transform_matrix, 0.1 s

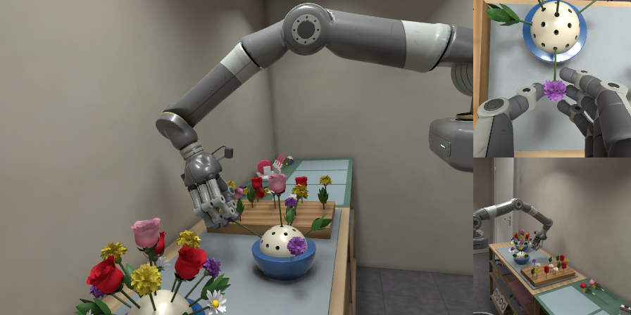R 651 81 144, -45 2 -89, 4 100 1, 32, tips 0 -24 175, 30 20 176, 0 31 178, -30 21 176. Base. Camera 321 837 426, 35 -92 -16, -94 -34 -9
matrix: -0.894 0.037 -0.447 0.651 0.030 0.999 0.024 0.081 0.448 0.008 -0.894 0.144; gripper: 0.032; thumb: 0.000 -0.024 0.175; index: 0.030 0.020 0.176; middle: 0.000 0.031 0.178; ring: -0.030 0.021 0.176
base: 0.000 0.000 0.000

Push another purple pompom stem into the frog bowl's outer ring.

matrix: -0.894 0.038 -0.447 0.646 0.030 0.999 0.025 0.081 0.448 0.009 -0.894 0.141; gripper: 0.017; thumb: 0.000 -0.017 0.172; middle: 0.000 0.019 0.175
